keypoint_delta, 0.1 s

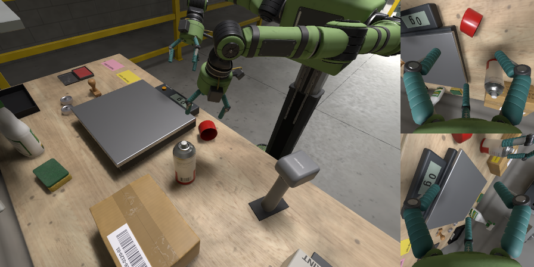R -42 360 702, -16 71 -69, 50 -54 -67, 102. L 22 396 504, -20 96 19, 86 26 -44, 102. Camera 1470, 2 71 71, 100 -3 0

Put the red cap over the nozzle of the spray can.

R500500500498502503502497497 L494534557543485485526530467
